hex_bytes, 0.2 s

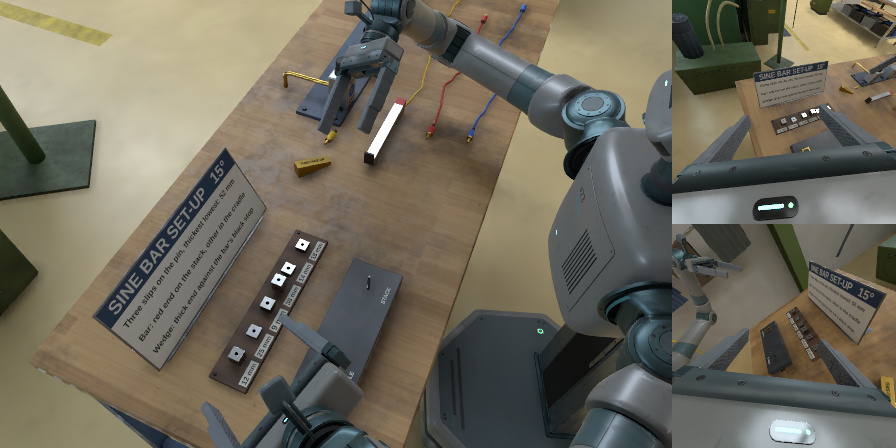R 15 693 726, -37 46 -81, -54 60 59, 128. L -104 631 235, -48 60 63, 65 -24 72, 128. Base. Camera 1834, 0 81 58, 100 0 0

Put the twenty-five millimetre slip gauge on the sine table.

904825B278887DB740000800800800800800800000800800800
